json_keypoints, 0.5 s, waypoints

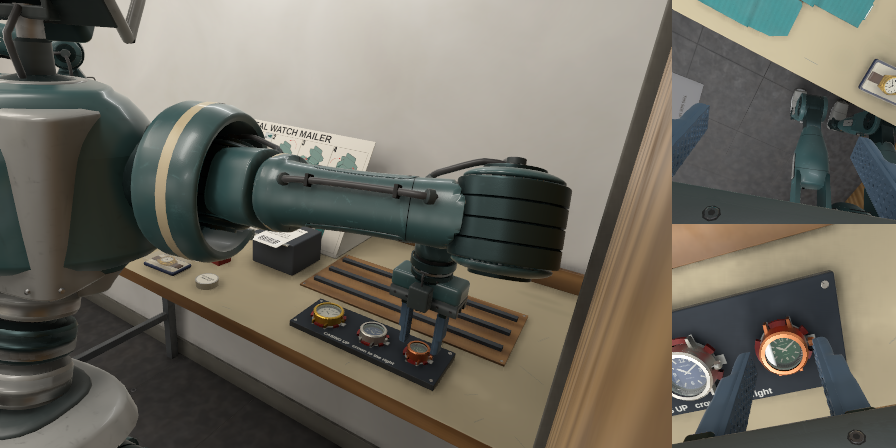R 259 -461 45, 0 1 -100, -26 -96 -1, 44. L 342 293 225, 0 0 -100, 0 -100 0, 110. Base. Camera -388 -502 486, 89 27 -37, 32 -95 7
{"right": {"points": [258.9, -461.6, 164.7, 267.4, -429.8, 44.9, 250.5, -491.9, 44.6]}, "left": {"points": [341.7, 292.9, 344.8, 341.7, 227.9, 224.8, 341.7, 357.9, 224.8]}, "base": [0.0, 0.0, 0.000]}

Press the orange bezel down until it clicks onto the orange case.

{"right": {"points": [259.0, -461.6, 157.6, 267.4, -429.8, 37.8, 250.5, -491.9, 37.5]}, "left": {"points": [341.7, 292.9, 344.4, 341.7, 227.9, 224.4, 341.7, 357.9, 224.5]}, "base": [0.1, 0.0, 0.000]}
